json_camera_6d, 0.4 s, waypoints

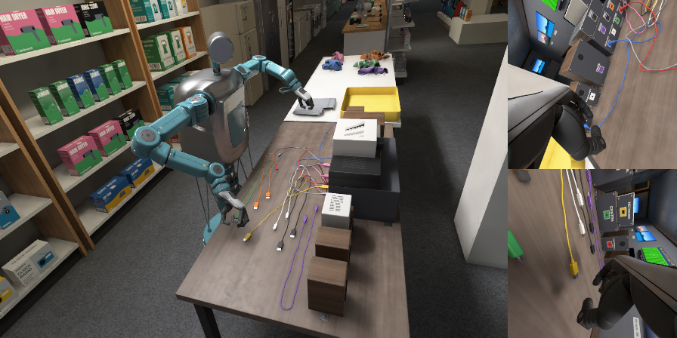R -80 223 1128, -14 99 -7, 92 10 -38, 17, tips 17 24 106, 17 69 107, 7 43 74. L 321 -357 1778, 32 69 65, -68 -31 66, 9, tips 18 -30 106, 18 -64 108, 7 -43 74. Base. Camera 830, -12 -84 -52
{"right": {"position": [-0.080, 0.223, 1.128], "rotation": [0.365, 0.120, 0.923, 0.921, 0.103, -0.377], "gripper": 0.017, "thumb": [0.017, 0.024, 0.106], "index": [0.017, 0.069, 0.107], "middle": [0.007, 0.043, 0.074]}, "left": {"position": [0.321, -0.357, 1.778], "rotation": [-0.660, 0.653, -0.372, -0.681, -0.311, 0.663], "gripper": 0.009, "thumb": [0.018, -0.030, 0.106], "index": [0.018, -0.064, 0.108], "middle": [0.007, -0.043, 0.074]}, "base": [0.000, 0.000, 0.000]}

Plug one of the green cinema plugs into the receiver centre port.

{"right": {"position": [-0.080, 0.222, 1.128], "rotation": [0.363, 0.122, 0.924, 0.921, 0.101, -0.376], "gripper": 0.017, "thumb": [0.018, 0.024, 0.107], "index": [0.017, 0.070, 0.108], "middle": [0.007, 0.043, 0.074]}, "left": {"position": [0.321, -0.358, 1.779], "rotation": [-0.660, 0.652, -0.373, -0.681, -0.310, 0.663], "gripper": 0.009, "thumb": [0.018, -0.030, 0.106], "index": [0.017, -0.064, 0.108], "middle": [0.007, -0.044, 0.074]}, "base": [-0.026, 0.093, -0.001]}
